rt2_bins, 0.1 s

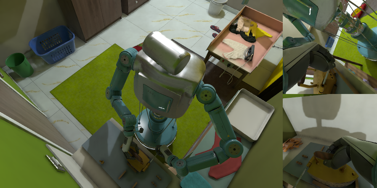R 466 50 162, 12 65 -75, 98 -20 -2, 22, tips 14 27 124, 23 64 125, 6 63 124. L 363 167 93, 16 -34 -93, 59 79 -19, 3, tips 16 -37 124, 23 -52 124, 7 -59 126. Base. Camera 621 179 1274, -42 -25 -87, -52 86 1

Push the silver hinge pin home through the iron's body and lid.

0 128 128 128 128 128 128 237 128 128 128 128 128 128 128 128 128 128 128 128 128 128 128 255 128 128 128 128 128 128 128 128 128 128 128 128
